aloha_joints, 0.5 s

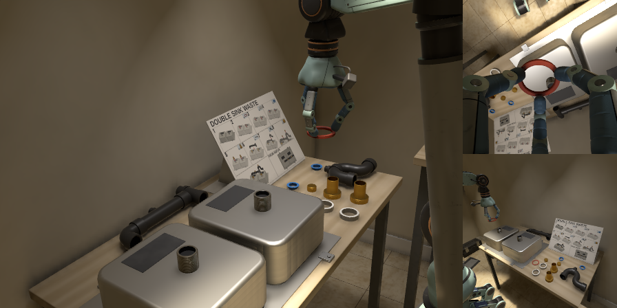R joints 7 -21 112 1 78 -44, 277 -34 404, 1 -1 -100, 81 59 0, 44, tips 0 -30 146, 26 14 146, -26 15 146. Torso joints 170. Base. Camera -203 742 725, 64 -66 -39, -73 -68 -5
[0.127, -0.373, 1.954, 0.015, 1.361, -0.762, 0.31, 0.000, -0.030, 0.146, 0.026, 0.014, 0.146, -0.026, 0.015, 0.146, 0.170, 0.000, 0.000, 0.000]

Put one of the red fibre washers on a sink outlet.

[-0.361, -0.194, 1.859, -0.070, 1.291, -0.262, 0.20, 0.000, -0.019, 0.142, 0.011, 0.006, 0.140, -0.012, 0.007, 0.140, 0.170, 0.000, 0.000, 0.000]
